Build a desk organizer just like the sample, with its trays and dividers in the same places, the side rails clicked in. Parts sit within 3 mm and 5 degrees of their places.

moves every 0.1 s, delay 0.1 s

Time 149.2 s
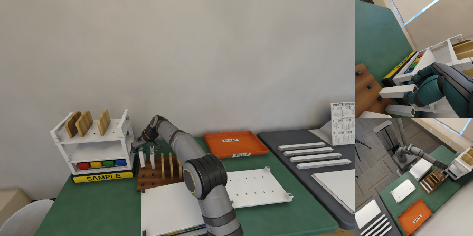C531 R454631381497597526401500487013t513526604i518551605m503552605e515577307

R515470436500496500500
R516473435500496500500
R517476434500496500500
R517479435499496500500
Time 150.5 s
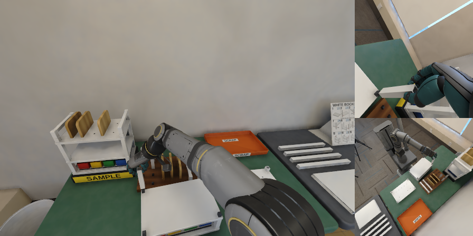C531 R463617342494597525402500479013t513526604i518551605m503552605e528555272

R500502500
R500505500501500500500
R500507500
R501508500502500501500
R501508500
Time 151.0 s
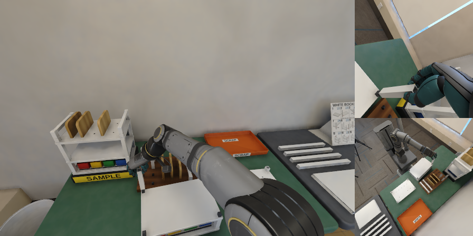C531 R462618342495596526402500479013t513526604i518551605m503552605e528555272

R501508499
R501508500501500500500
R501508500501500500500
R501508500
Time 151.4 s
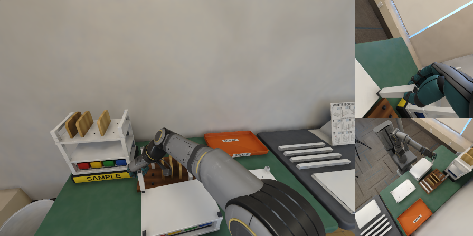C531 R463621342494596527402500479013t513526604i518551605m503552605e528555272

R501508500
R501508500
R500508500
R500508500
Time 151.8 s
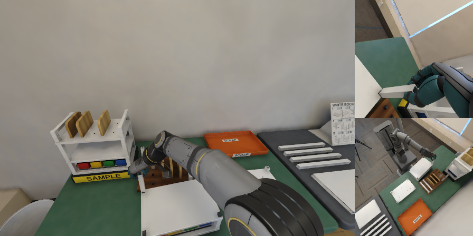C531 R463623342494596528402500479013t513526604i518551605m503552605e528555272

R500508500
R501508501
R501506501i499490497m501494497
hold
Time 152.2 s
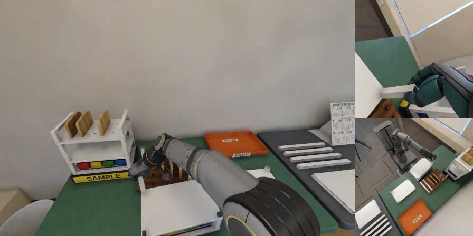C531 R462626342494596528402500479013t513526604i518551605m503552605e528555273

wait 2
Rt501510497i499493498m500496498
Rt500503499i500498499m500499499
Rt500499500i500501500m500501500
Rt500499500i500501500m500501500
Rt500498500i500502500m500502500
Rt500498500i500503500m500503500
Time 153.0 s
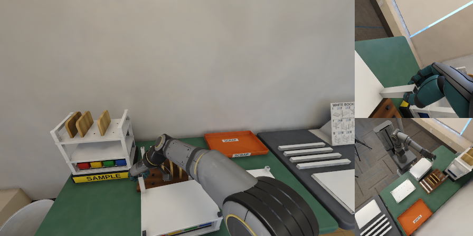C531 R462626342494596528402500479016t513524604i518553605m504553605e528555273

Rt500495500i500506500m500505500
Rt500496500
hold
hold
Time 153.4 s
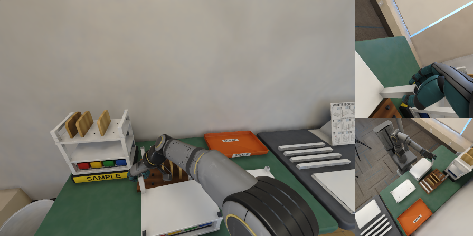C531 R463626342494596528402500479025t513520604i518559605m504558605e528555273

hold
Rm500501501
hold
R501500500
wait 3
R500489502
R500479506
R500473518500501500500
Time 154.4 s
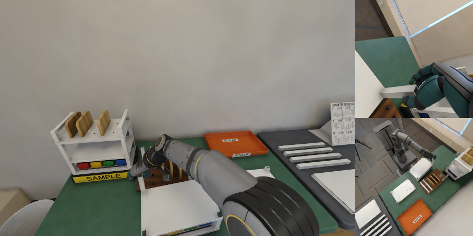C531 R463626342494596528402500479027t512519604i518559605m504560606e528555273

R500475532500502500500
R501487550499503500500
R501500564499503500500
R503513572499504500500
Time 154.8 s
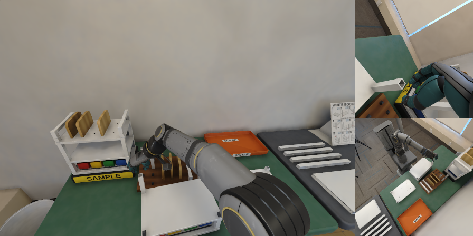C531 R462619349494596528402500481027t512519604i518559605m504560606e527556277

R504522576499504500500
R506527577499505500500
R506529575499505500500
R506529568
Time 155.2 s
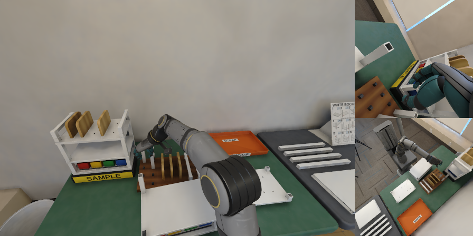C531 R463624370496596526401500484027t512519604i518559605m504560606e522564294

R505526557500503500500
R504519539
hold
R501504510501501501500
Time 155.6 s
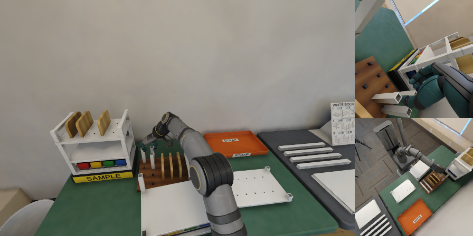C531 R465631388497597525401500488027t512519604i518559605m504560606e519578309

hold
hold
hold
R501500500
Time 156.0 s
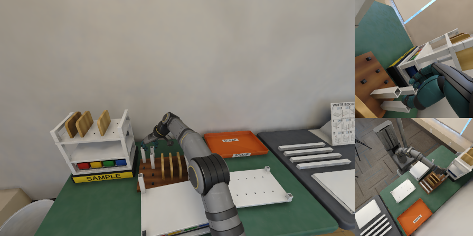C531 R465633391497597526401499489027t512519604i518559605m504560606e519580311

hold
R501505500
R501515499500500499500
R502524499
R502530499
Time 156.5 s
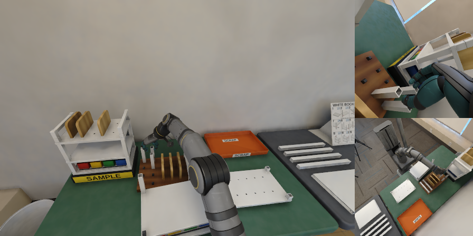C531 R465635391497597526401500489027t512519604i518559605m504560606e519580311

R502529500
R501525500
R501518500
hold
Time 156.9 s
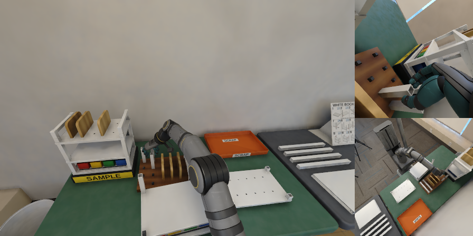C531 R466643390497597526401500489027t512519604i518559605m504560606e519581312

hold
hold
Rt500504501i500495500m500494500
hold
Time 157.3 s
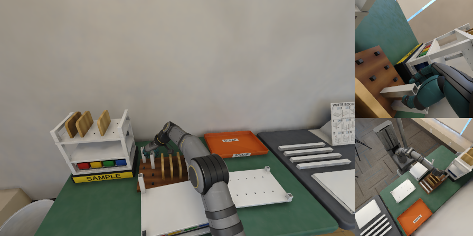C531 R466645390497597526401500489027t512519604i518559605m504559606e519582313

Rt500504500i500495500m500494499
Rt500505500i500495500m500494500
Rt500506500i500495500m500494500
Rt500503500i500494500
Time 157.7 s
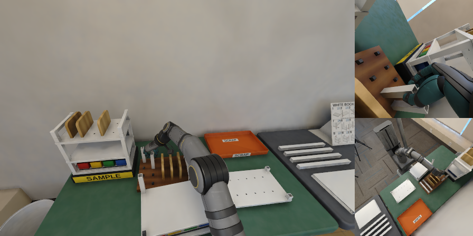C531 R466645390497597526401500489016t513524605i518553606m504552606e519582313

Rt500504499i500497499m500499499
Rt501511497i499495498m500497498
Rt502518494i499492496m500496497
Ri499490496m500495497
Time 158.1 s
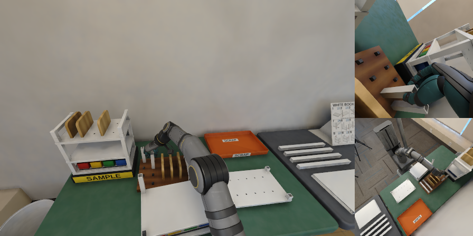C531 R466645390497597526401500489014t513525605i518551605m504551606e519582313

Rt501518494i500489496m500493497
hold
hold
R500489500
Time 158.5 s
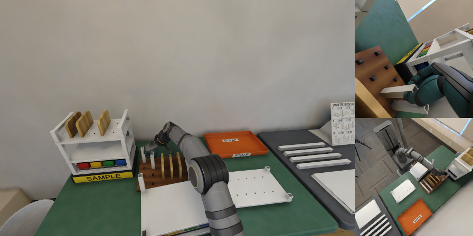C531 R466645390497597526401500489013t513526605i518551605m503551605e519582313

R500477499500502500500
R502460494500507500500
R507448488500513500500
R514441478500522500500e505454455
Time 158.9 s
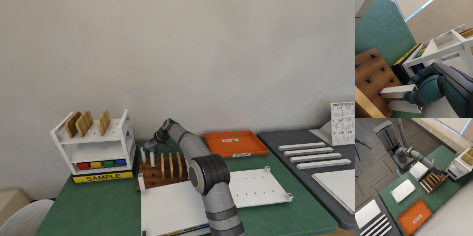C531 R465639390498597526400500492013t513526605i518551605m503551605e519580311

R523439470500530500500e508448441
R532443463500536501500
R542450461500539501500
R553462462500540501500
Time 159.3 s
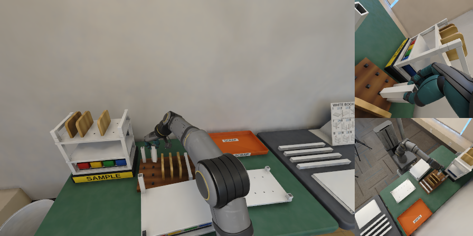C531 R472621381506596526402500521013t513526605i518551605m503551605e521566297

R562474465500540500500
R569486470499540500500
R573494474499540500500
R575500477499540500500
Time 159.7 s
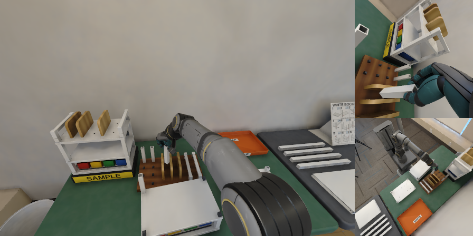C531 R489613371515597522418500558013t513526605i518551605m503551605e528556276

R577503478499540500500
R577505478500541499500
R575507477500540499500
R568508478500537499500
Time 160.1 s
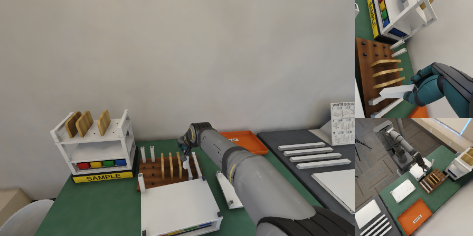C531 R511614364521597514448499585013t513526605i518551605m503551605e535554263

R557509480500532499500
R540507486499522499500
R523504492
hold
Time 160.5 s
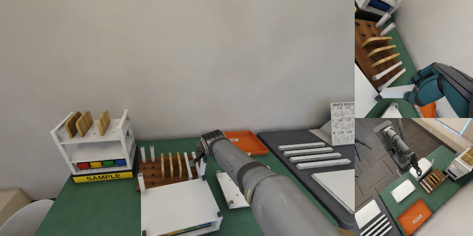C531 R528617357524597507476499597013t513526605i518551605m503551605e537554254

hold
hold
hold
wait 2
R500500501
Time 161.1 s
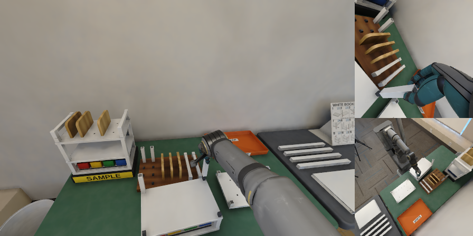C531 R529617357525597505479500598013t513526605i518551605m503551605e537555253

R500500502
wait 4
R501501501
R501504501500499499500
R501506501500498499500
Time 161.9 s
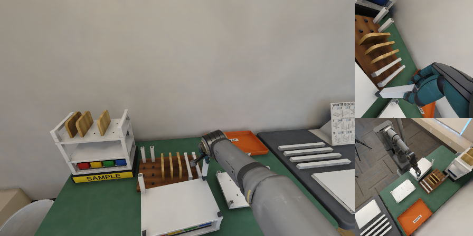C531 R529617357525597505479500598013t513526605i518551605m503551605e537554254

R501508501
R501508501
R501508501500499500500
R501508502500499500500
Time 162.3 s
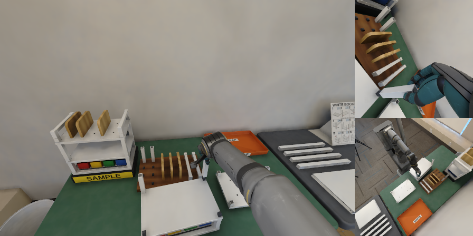C531 R529619357526596505478501597013t513526605i518551605m503551605e536554254

R501508501
R501509501
R500509501
R500508501
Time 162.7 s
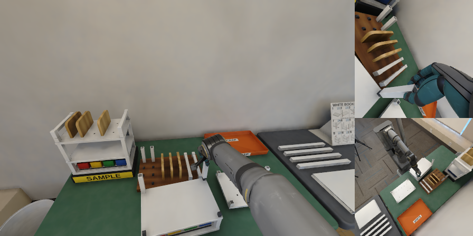C531 R529621357526596506477501597012t513526605i518551605m503551605e536554255

R500508500
R501508500
R501508500
R501508501
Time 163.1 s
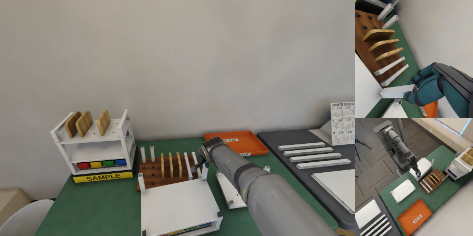C531 R529624357526596506477501597013t513526605i518551605m503551605e536554256

R500507501
hold
hold
hold
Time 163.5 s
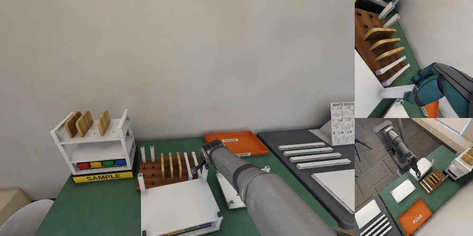C531 R529626357526596506477501597012t512526605i518551605m503551605e536554257

Rt502513496i499491497m500494498
Rt501505499i499497499m500498499
Rt500499500i500501500m500501500
Rt500499500
Rt500498500i501502500m500502500
Rt500498500i500502500m500503500
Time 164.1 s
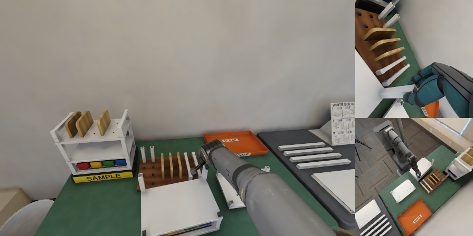C531 R529626357526596506477501597016t512524605i518553605m503553606e536554257

Rt500495500i500506500m500507500
hold
hold
Rt501499500
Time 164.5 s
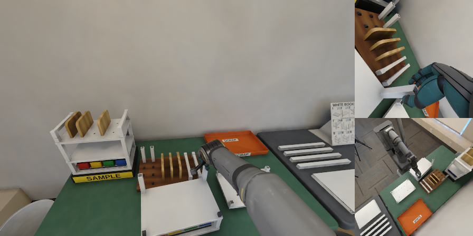C531 R529626357526596506477501597026t512519605i518558605m503559606e536554257

Ri499501500
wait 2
R500490501
R498480503
R489473510500500501500
R478474518500501503500
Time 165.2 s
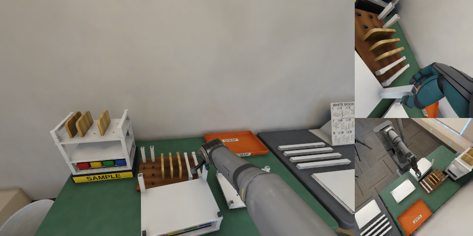C531 R529624358526596506477500597028t513519605i517559605m503560606e536554256

R463483528499502504500
R452495537499502506500
R445505542499503507500
R441512545499503507500
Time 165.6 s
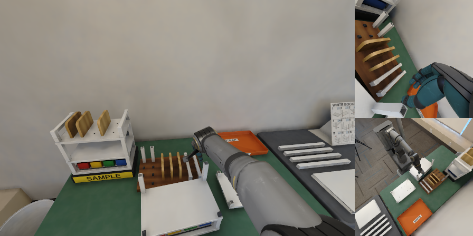C531 R521618364523597505478500598028t513519605i517559605m503560606e534554262

R440514546499503507500
R440515547499503507500
R439513547499503508500
R439512547500503508500
